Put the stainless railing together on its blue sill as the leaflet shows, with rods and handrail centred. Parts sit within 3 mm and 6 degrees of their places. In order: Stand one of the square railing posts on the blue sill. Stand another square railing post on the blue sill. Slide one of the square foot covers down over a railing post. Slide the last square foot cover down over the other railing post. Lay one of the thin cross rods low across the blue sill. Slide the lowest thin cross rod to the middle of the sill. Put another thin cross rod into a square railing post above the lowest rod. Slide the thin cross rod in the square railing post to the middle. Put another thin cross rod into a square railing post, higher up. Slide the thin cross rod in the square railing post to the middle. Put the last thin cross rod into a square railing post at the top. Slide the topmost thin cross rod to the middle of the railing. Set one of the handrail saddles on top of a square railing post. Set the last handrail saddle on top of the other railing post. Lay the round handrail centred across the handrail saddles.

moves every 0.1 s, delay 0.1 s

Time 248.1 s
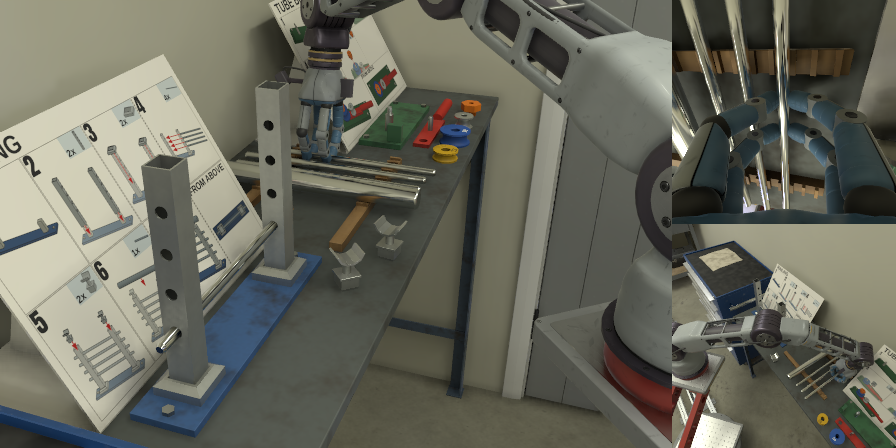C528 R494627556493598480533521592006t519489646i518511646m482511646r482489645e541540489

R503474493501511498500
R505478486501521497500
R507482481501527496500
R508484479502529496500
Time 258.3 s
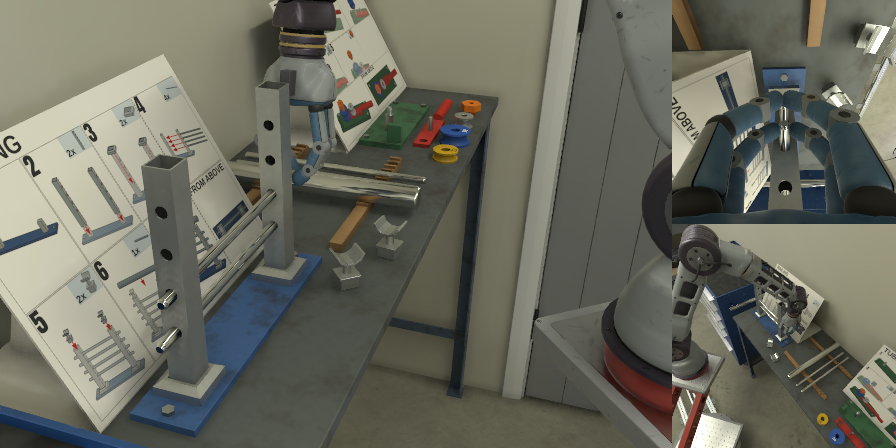C528 R488600475493598481594501466000t519493646i518506646m482512647r482489647e548482438

R499500497
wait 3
Ri500497499m500493498r500507498
Rt500497500i500503500m500498499r500502499
Rt500492500i500508500m500503499r500497499
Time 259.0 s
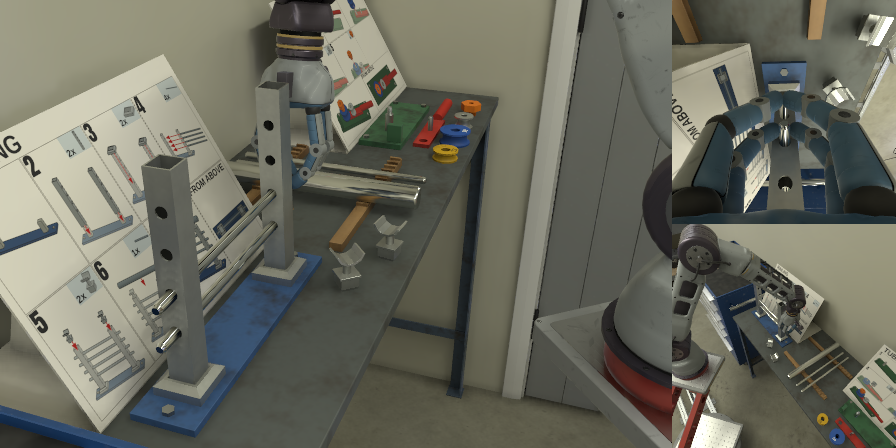C528 R487600474493598481594501466000t519493646i518506646m482512647r482488647e547482437

Rt500491500i500510500m500504499r500495499
Rt500494501i500508501m500504500
Rm500503500
R502497505m500501500
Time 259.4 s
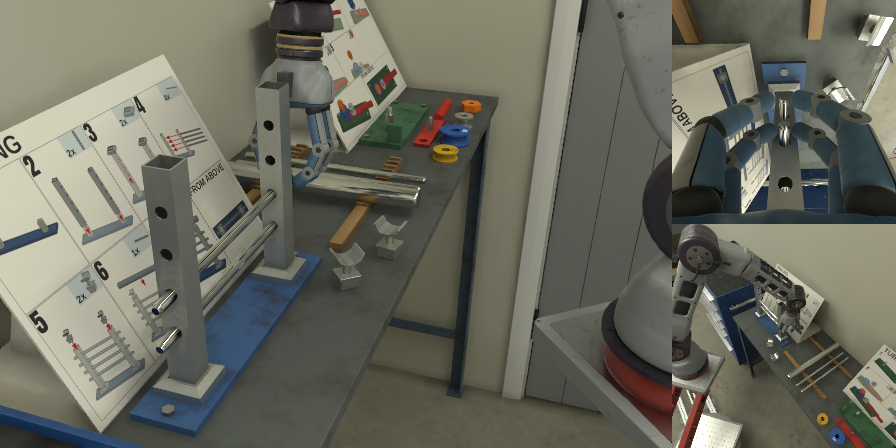C528 R487600474493598481594501466016t519484647i518515646m482516647r482484646e548482437

R504491515500498500500
R505493526500491502500
R502502536501481503500
R501511542503475504500
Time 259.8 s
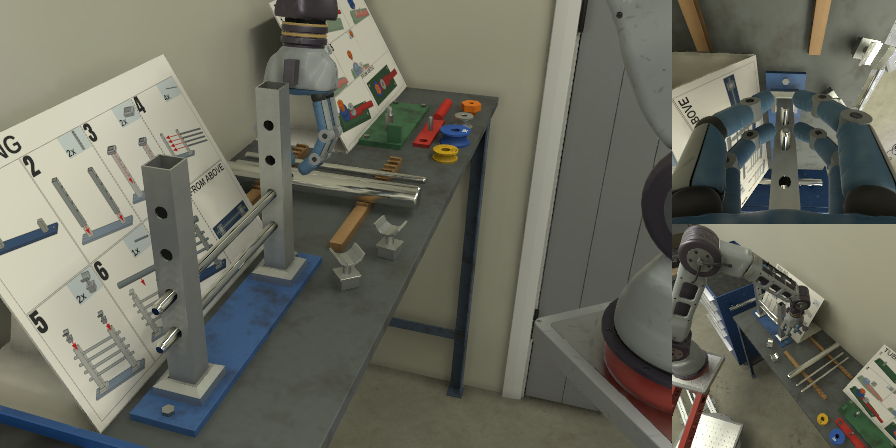C528 R489598481493598480597502474016t519484647i518516647m482517647r482483646e548483439

R500514544503472504500
R501514544503471505500
R500514544503472505500
R500514544503472505500
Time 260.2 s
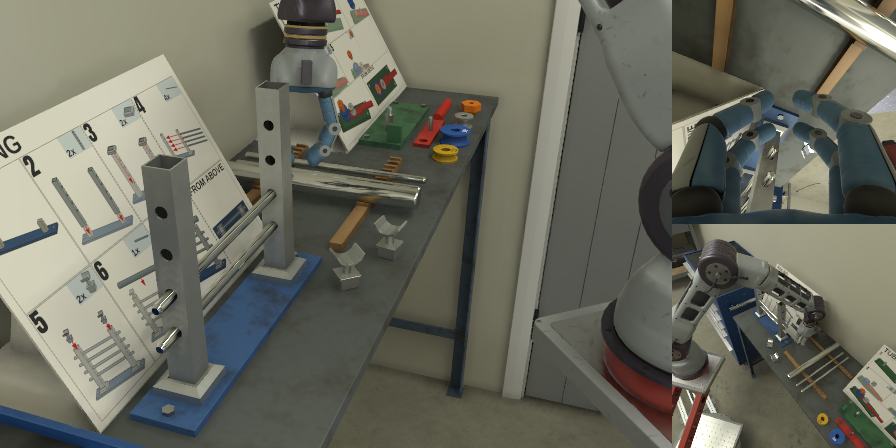C528 R489603499494598481599508514016t519484647i518516647m482517647r482483646e544490450

R499514544503472504500
R500514544503472504500
R500514544504472505500
R500515545503472505500
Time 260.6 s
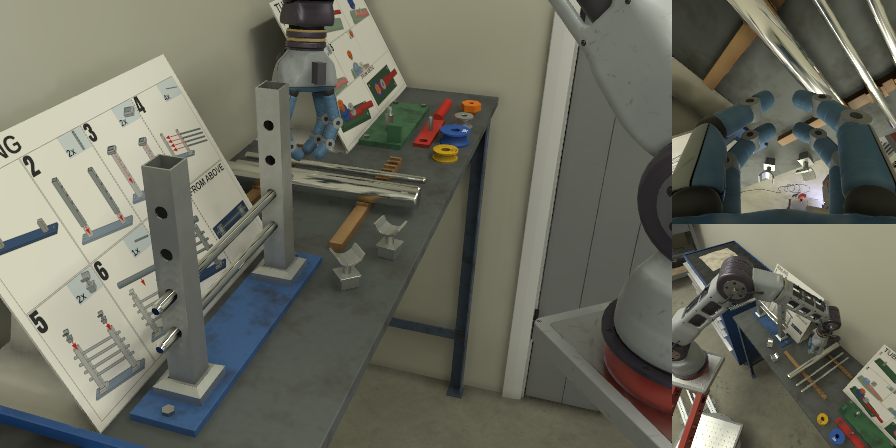C528 R489609518496598483585513552016t519484647i518516647m482517647r482483646e541501462

R500515545503471505500
R500515545503472504500
R500514544503472505500
R500513540503475504500
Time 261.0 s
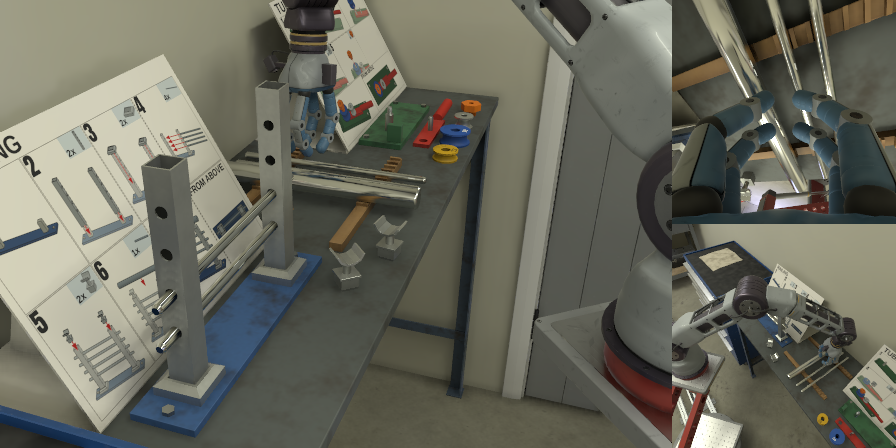C528 R489615536496599485556514581016t519484647i518516647m482517647r482483646e539514473

R501511532503481503500
R500507520502488502500
R500504510
R500501503500498501500
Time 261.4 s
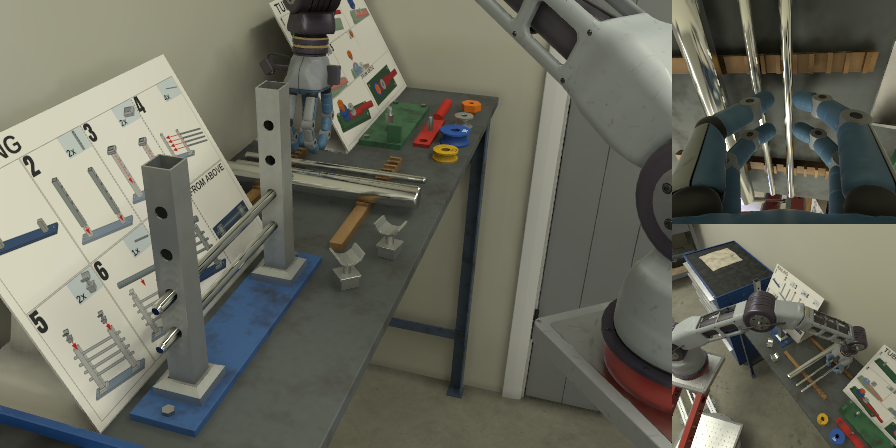C528 R489619548496599487534514593016t519484647i518516647m482517647r482483646e539526481

hold
hold
hold
R499507499
R499514499501500499500
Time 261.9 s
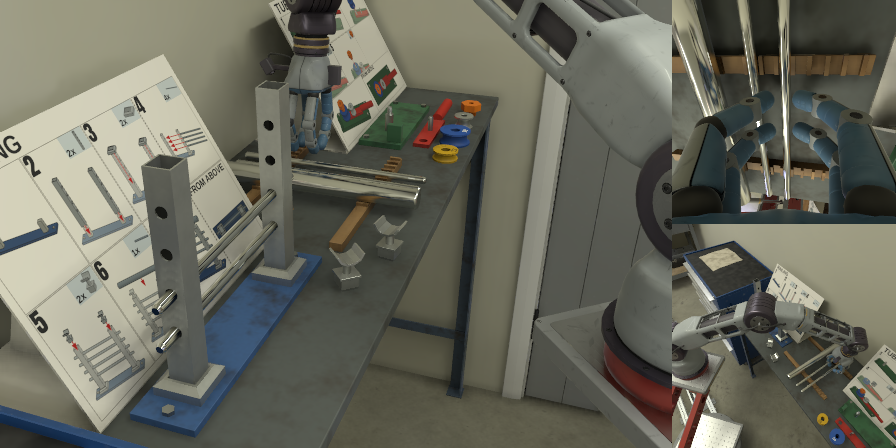C528 R489619549496599486533514593016t519484647i518516647m482517647r482483646e539527481

R499517499
R500514499
R500512499
R500510499
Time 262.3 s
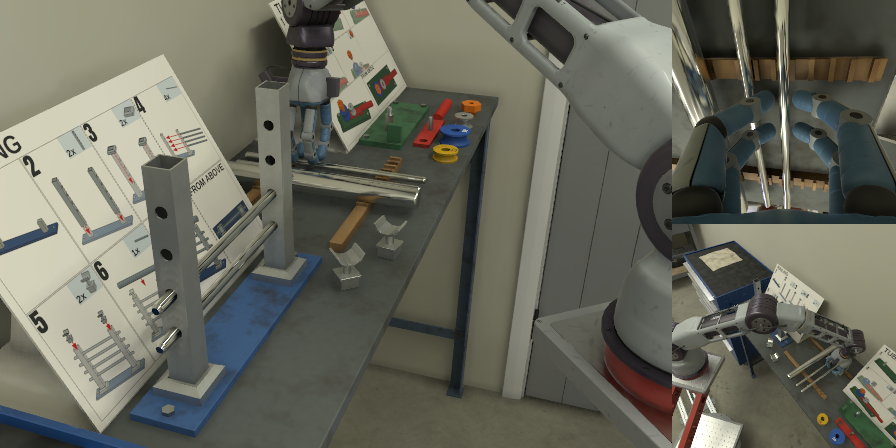C528 R489625548496599487533513593016t519484647i518516647m482517647r482483646e538529482

R500506499
hold
hold
hold
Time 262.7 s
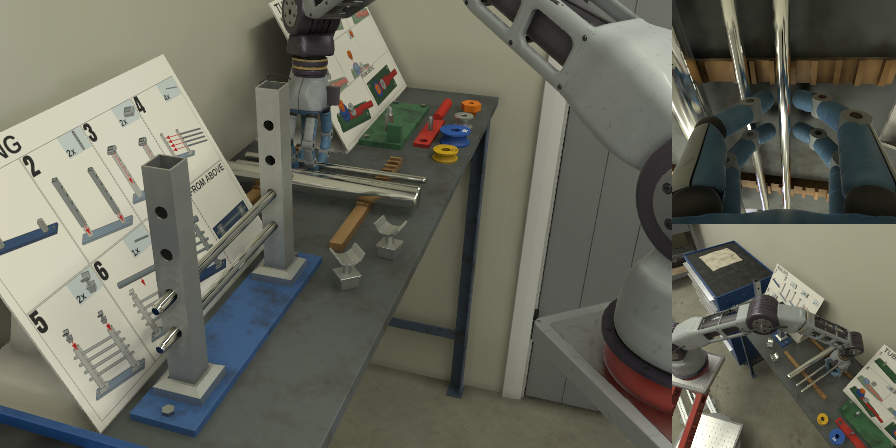C528 R489627548496599487534513593016t519484647i518516647m482517647r482483646e537530482

Rt500503500i500498500m500498500r500501500
Rt500506500i500495500m500495500r500504500
Ri500495500m500495500
Rt500506500i500495500m500495500r500505500
Rt500501499i500499499m500500499r500505500
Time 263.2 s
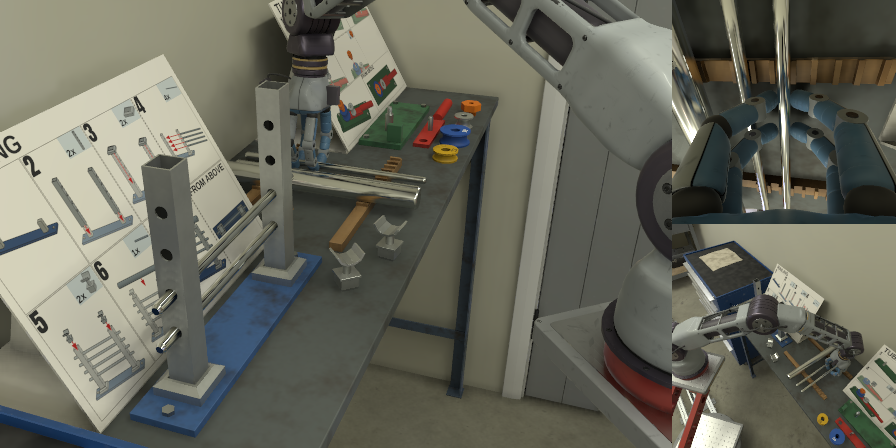C528 R489627548496599487534513593010t519488647i518513647m482513647r482486646e537529482

Ri500500499m500500499r500505500
Rt500507497i500492497m500492497r500505498
Rt500513495i500482493m500482493r500513494
Rt500519492i500474487m500474488r500521488
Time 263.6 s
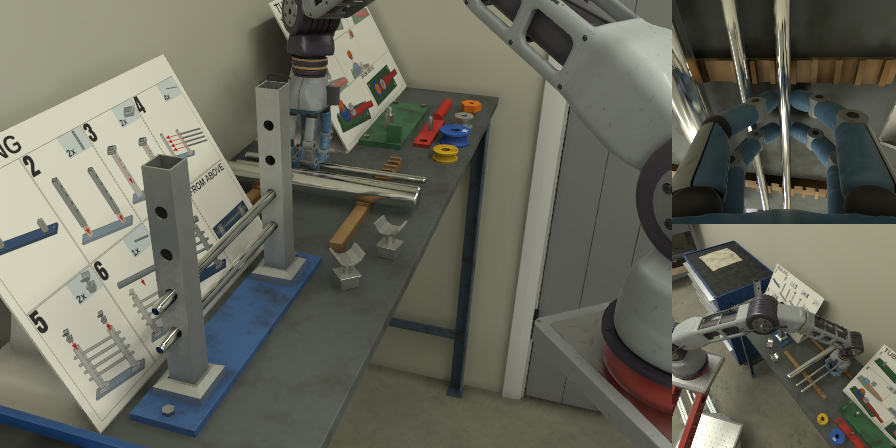C528 R489627548496599487534513593008t519489647i518513647m482513647r482489647e537529482

Rt500519491i500473487m500474487r500523488
R500498500i500474487m500475488
R500488500
R501477499500502500500
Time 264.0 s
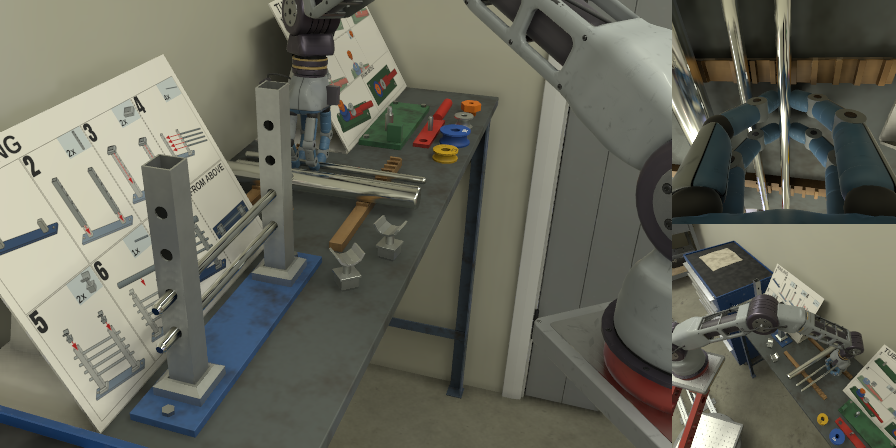C528 R489627548496599487533513593006t519490647i518512647m482511646r482489646e537529482

R504471495500511499500
R507472490501521498500
R510474486501527497500
R511477485501530497500
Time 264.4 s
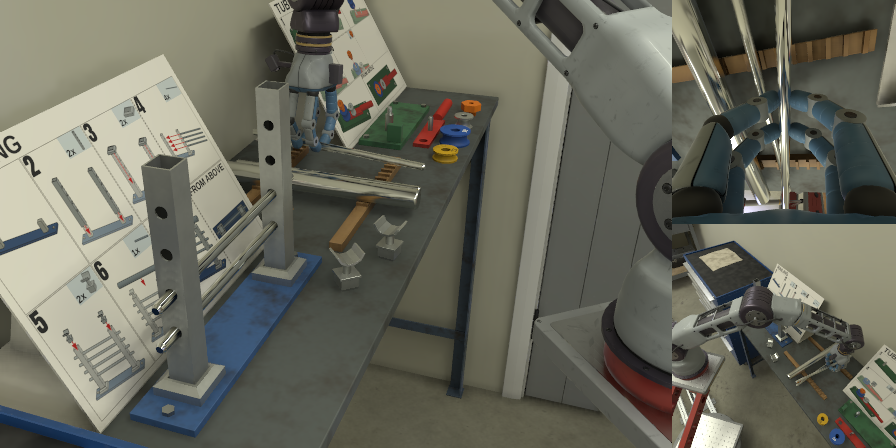C528 R491616545495599489551512585006t519490647i518512647m482511646r482489646e540521479

R511478485501530497500
R511478485501530497500
R511478485501530497500
R511478484501530497500
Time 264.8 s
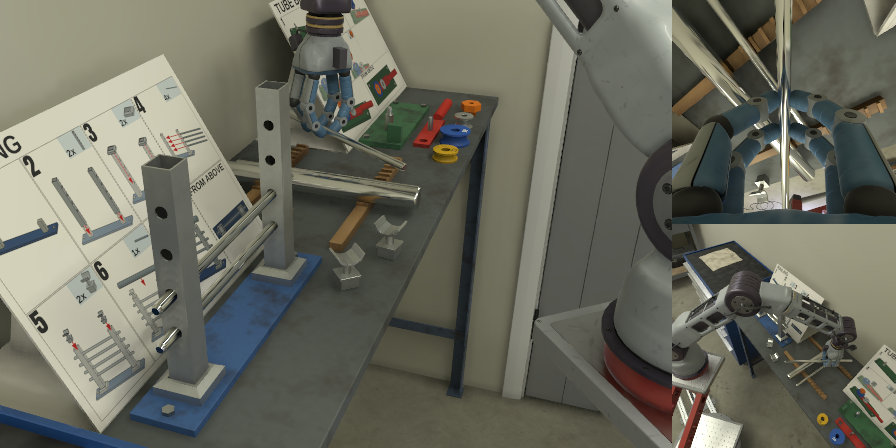C528 R496607539495600493583508556006t519490647i518512647m482511646r482489646e544508471

R511477484501530497500
R511477484501530497500
R511478485501530497500
R511478485501530497500
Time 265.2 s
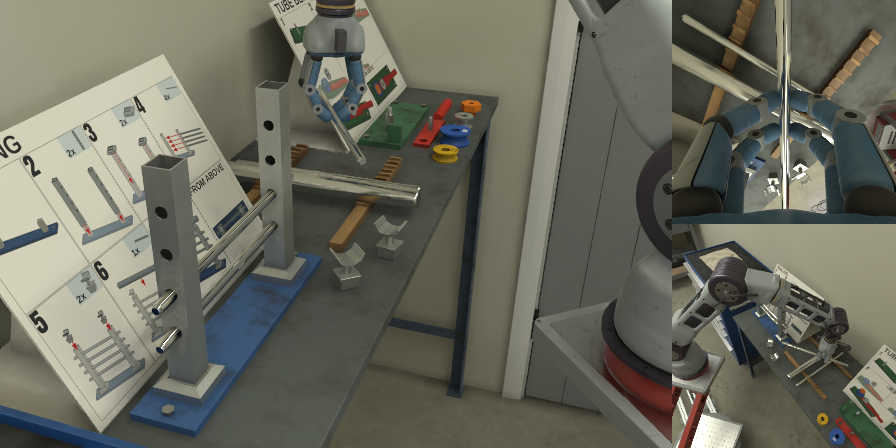C528 R500598532496600497599504516006t519490647i518512647m482511646r482489646e548498463

R511478485501530497500
R510479484501529498500
R505484481501522498500
R500489479500515498500
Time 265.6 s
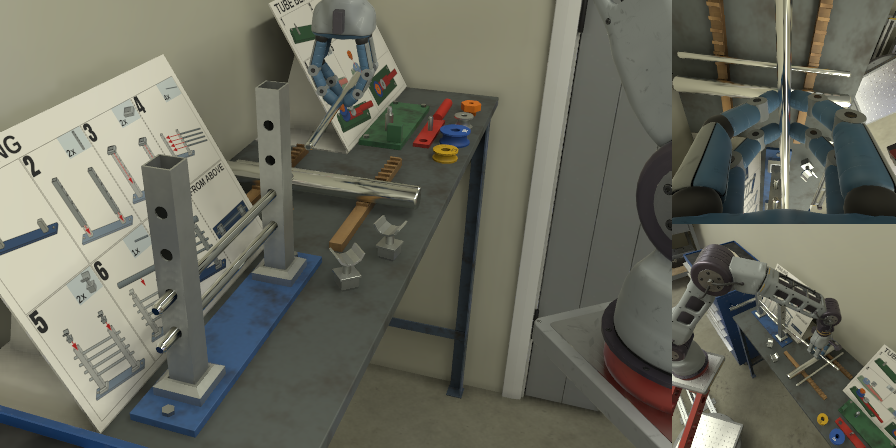C528 R505589526498600500597501475006t519490647i518512647m482511646r482489646e553490455

R496495480
R496498484
R496500490
hold
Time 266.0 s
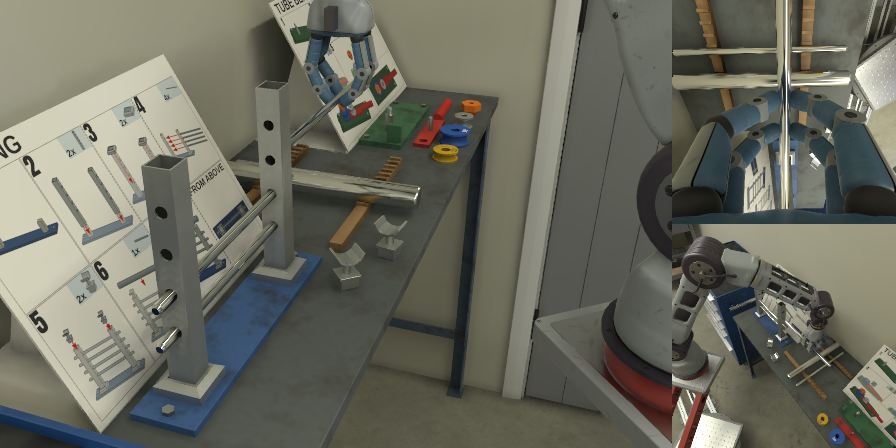C528 R503587518500600500594500466006t519490647i518512647m482511646r482489646e553486450

R500500499
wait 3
R498500497500500501500t500517492r500523487
R496501494
R496500491
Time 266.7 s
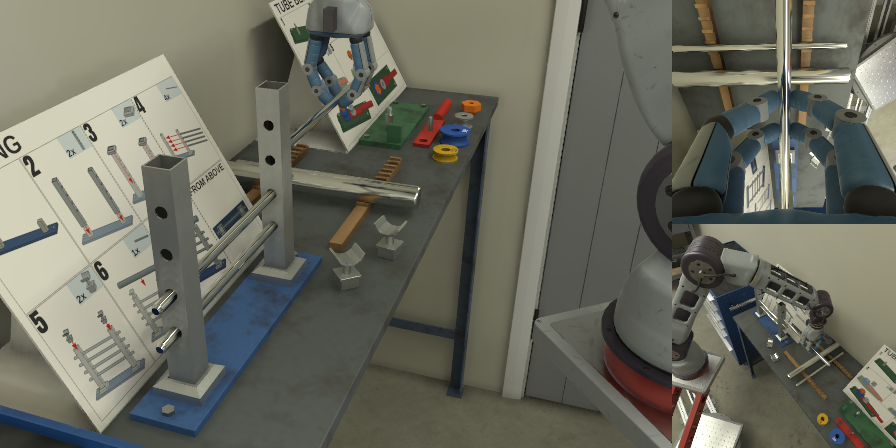C528 R503587517500600500594500467006t519490647i518512647m482511646r482489646e553485449

R496500490499499500500
R495499486
R493500483
R493499478
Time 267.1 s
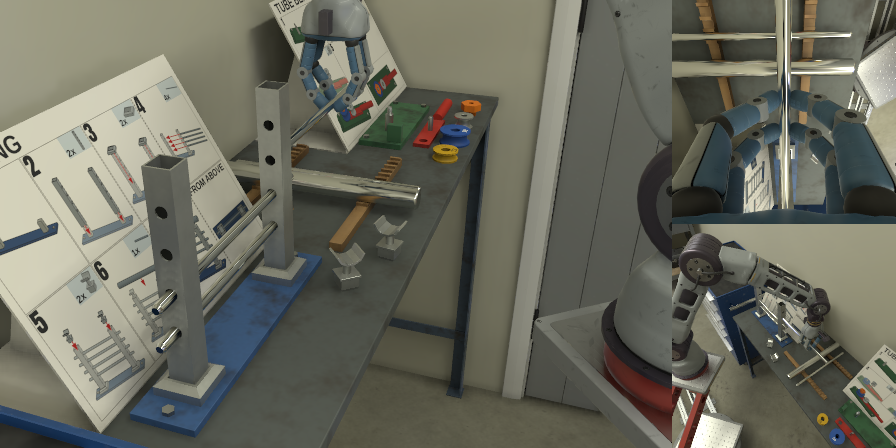C528 R501588513499600499595500467006t519490647i518512647m482511646r482489646e553484447

R492500475
R489500468
R487500463
R486499459
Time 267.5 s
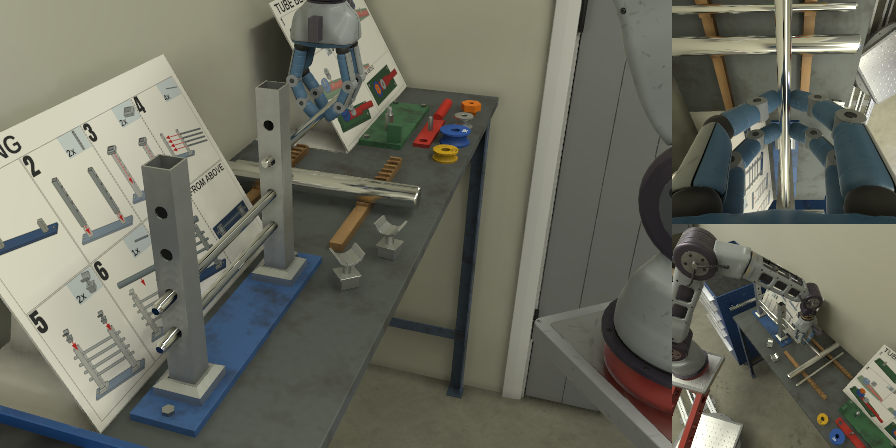C528 R497588503499600499595501467006t519490647i518512647m482511646r482489646e553481441

R486499459
R485500459
R486500461
R488500466
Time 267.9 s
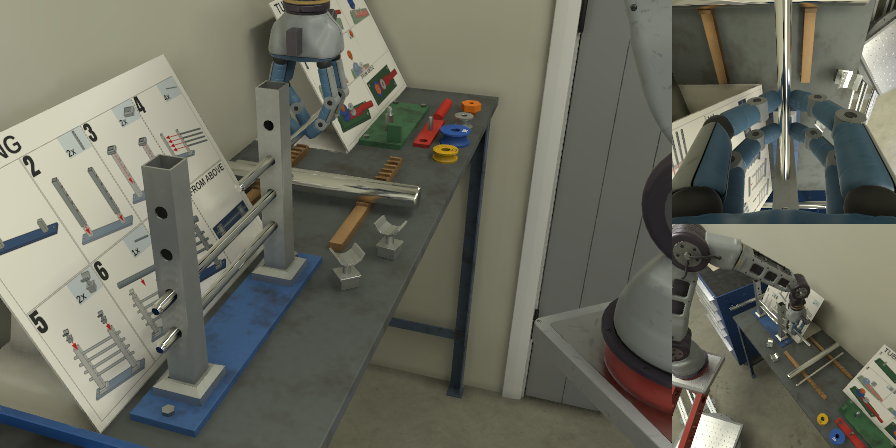C528 R491588486499600500595501467006t519490647i518512647m482511646r482489646e553478432

R491499473
R495499485
hold
R500500500
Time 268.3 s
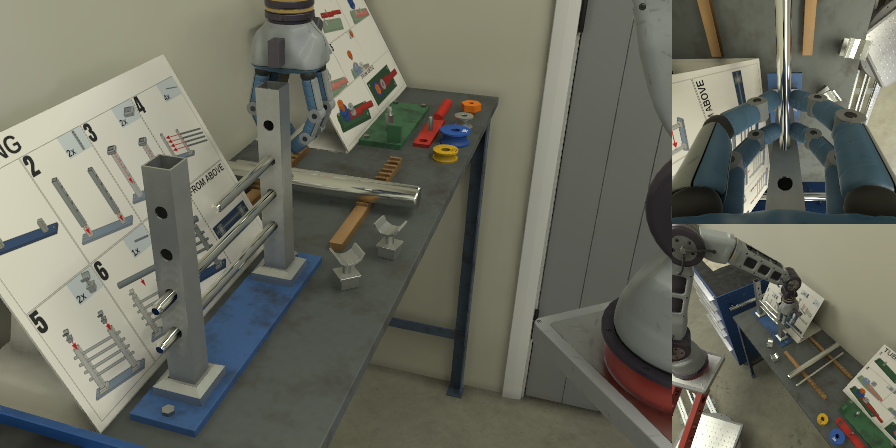C528 R487588475499600500595501467006t519490647i518512647m482511646r482489646e552477427

R500500500
R500500500500500500500t500513494i500480491m500481491r500518491
Rt500505499i500493498m500493498r500506498
Rt500499500i500501500m500501500r500499500
hold
Rt500499499
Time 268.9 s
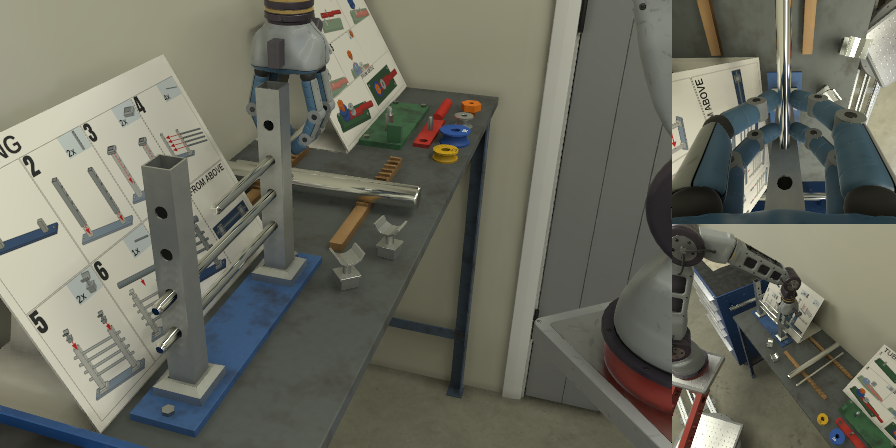C528 R487588475499600499595501467008t519489647i518513647m482512647r482488647e552477427

Ri500500499m500500499r500500499
Rt500497500i500502500m500502500r500498500
Rt500494500i500505500m500505500r500495500
Rt500495500i500504500r500495500
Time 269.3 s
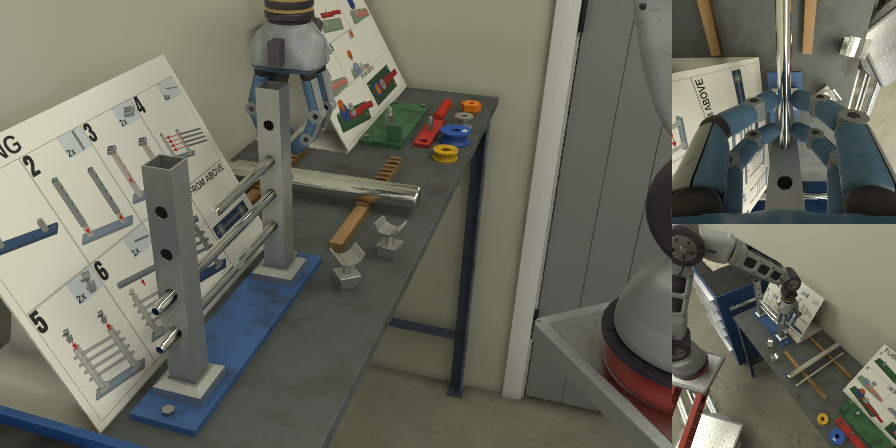C528 R487588475499600499595501467012t519487647i518515647m482514647r482487646e552477427

Rt500498500i500501500m500502500r500497500
R500500501r500499500
R504501510501501500500r500501500
R508501521
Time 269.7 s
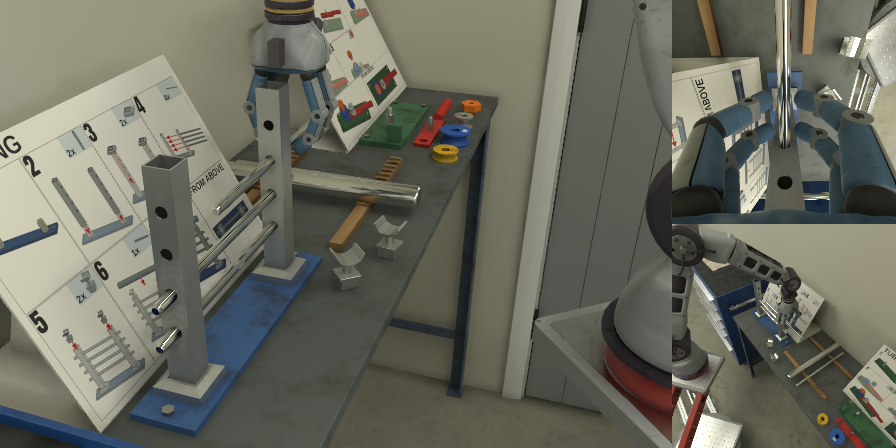C528 R487588475499600499595501467019t519483647i518517647m482518647r482482646e552477427

R512501532500501500500
R513500539
R514500541497500501500
R513501538494500502500
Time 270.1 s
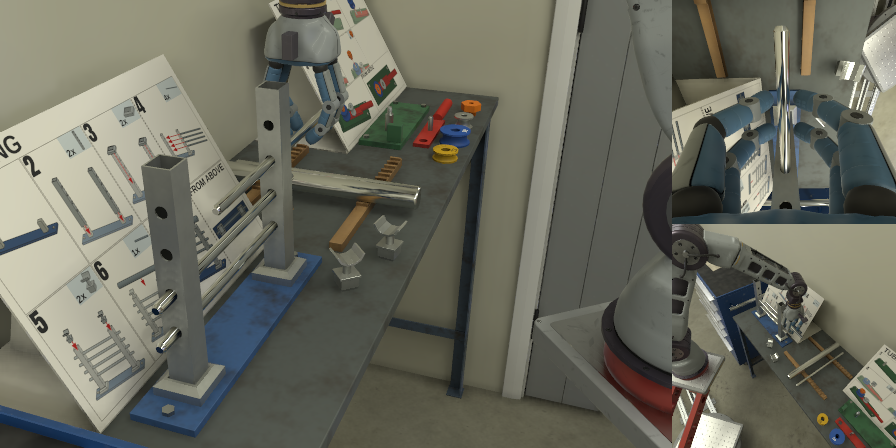C528 R492588486499600500594501466018t519483647i518517647m482517647r482483646e553478433

R511502532491500503500
R509503525490500504500
R507503521490500504500
R505502517492500503500
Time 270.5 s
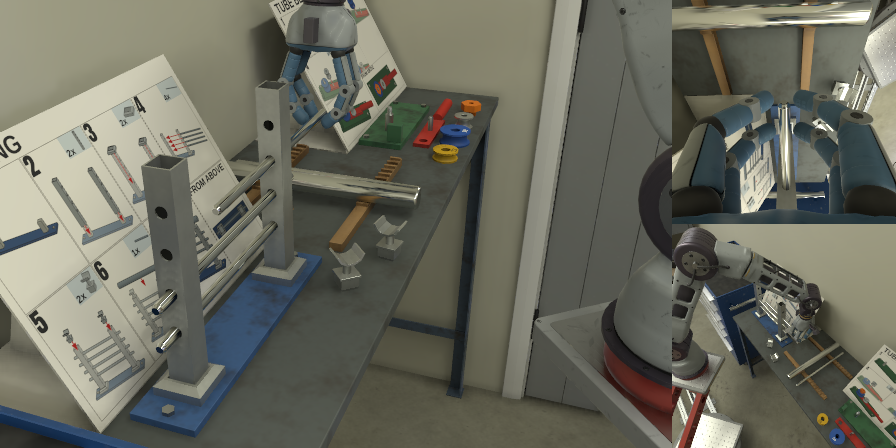C528 R496588499495599488594501466018t519483647i518517647m482517647r482483646e553483443

R503501510495500501500
R502500504
hold
hold
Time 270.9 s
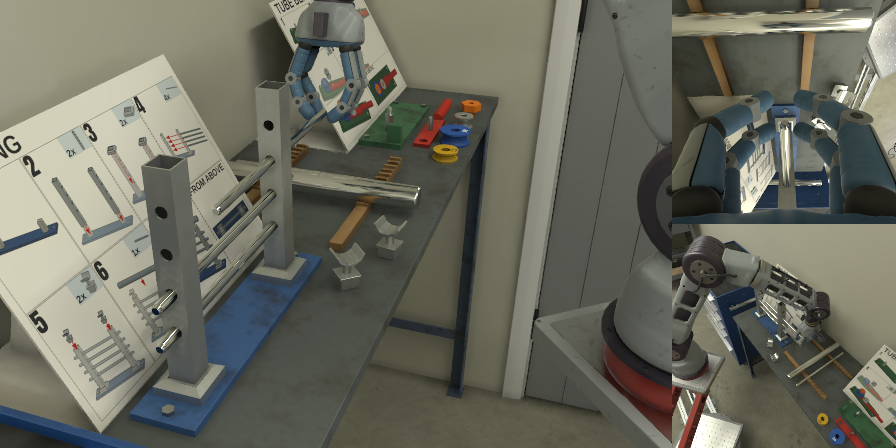C528 R498589504493598480594500466018t519483647i518517647m482517647r482483646e553486449

hold
Rt500504500i500496500m500496500r500503501
Rt500505500i500494500m500495500r500504501
Rt500505500i500494500m500495500r500505500
Rt500505500i500494500m500495500r500506500
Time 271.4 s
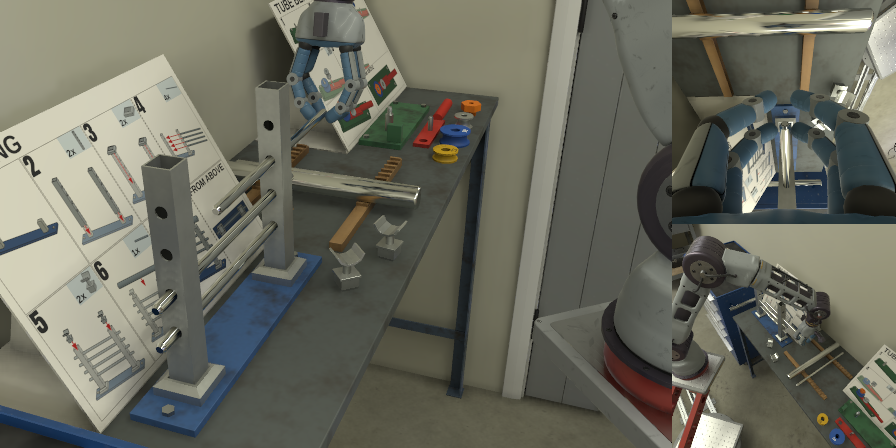C528 R498589504493598481594500466010t519487647i518513647m482514647r482486647e553486449

Rt500505500i500494500m500494500r500506500
Rt500505500i500494500m500499500r500501500
Rt500505500i500495500r500500499
Rt500504498i500494497m500491496r500510496
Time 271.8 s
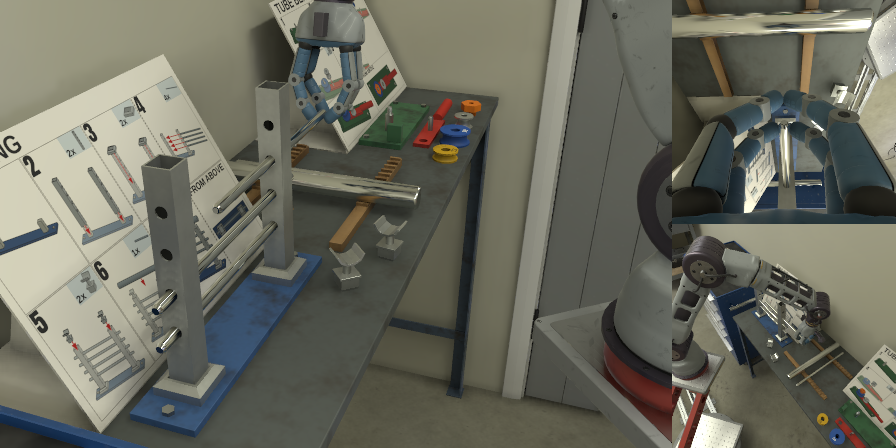C528 R498589504493598481594500466000t519493647i518507647m482513648r482487648e553486449

R498500496t500509495i500486492m500482492r500519492
R496501489t500502498i500495497m500491497r500510497
R494501482t500501499i500497498m500493497r500508497
R493500477
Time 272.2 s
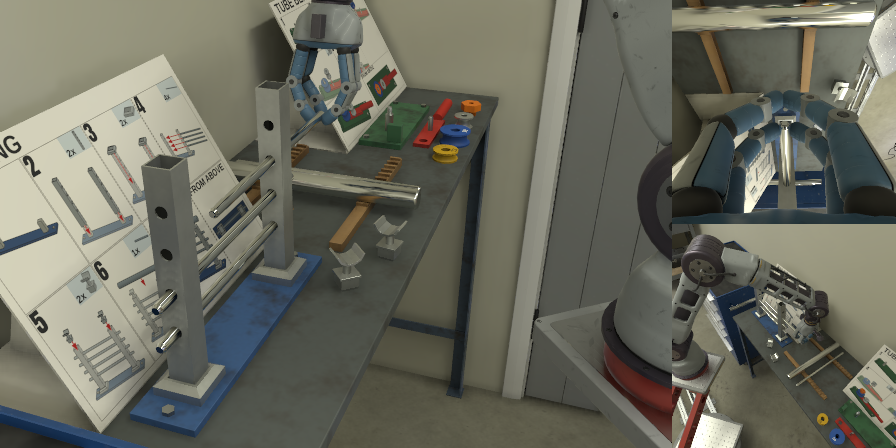C528 R497589501493598481594500466000t519493646i518506646m482512647r482489647e552485448

R492500476r500508497
R492500477
R494500483
R497500490
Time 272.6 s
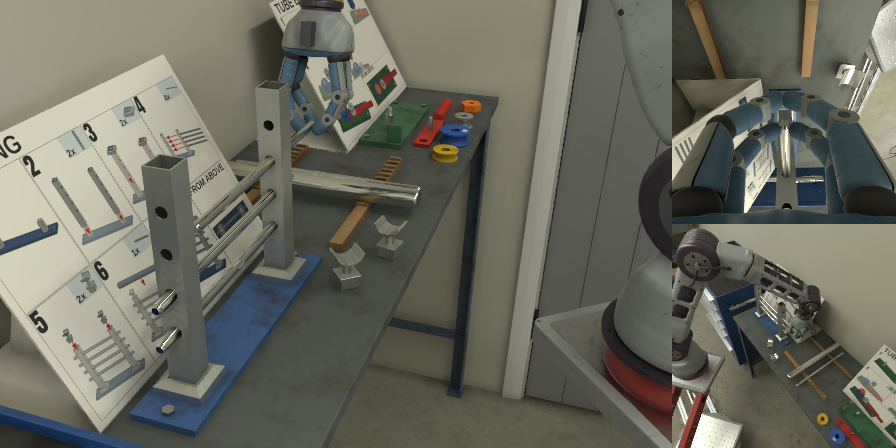C528 R494589492493598481594500466000t519493646i518506646m482512647r482489647e552483443

R499500497
hold
hold
R499500497
R498499493
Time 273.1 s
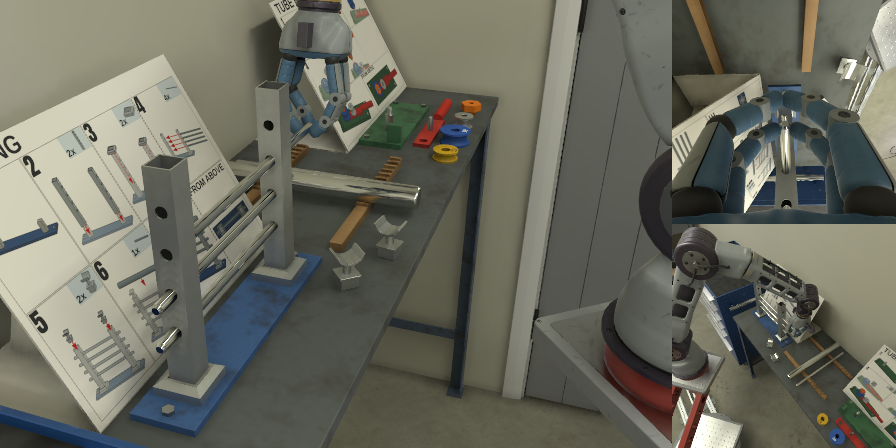C528 R493589490493598481594500466000t519493646i518506646m482512647r482489647e552482442

R497499489
R496500487
R494500485
R493500483
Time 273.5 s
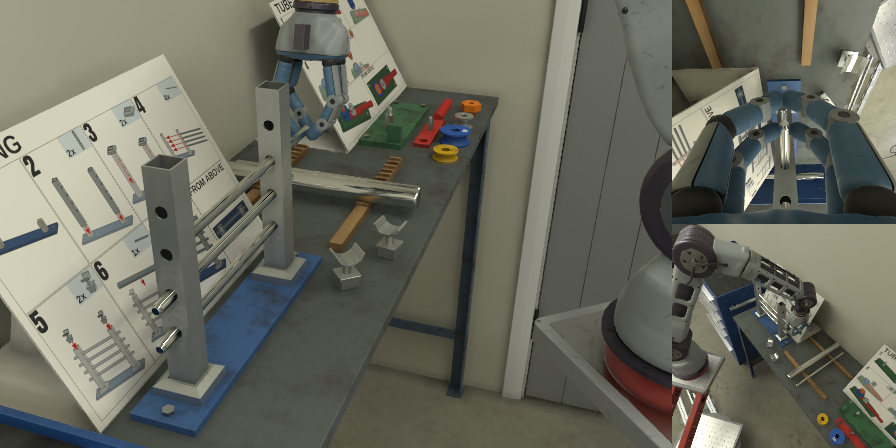C528 R492589486493598481594500466000t519493646i518506646m482512647r482489647e552481440

R493500481
R493500481
R493500481
R494500482
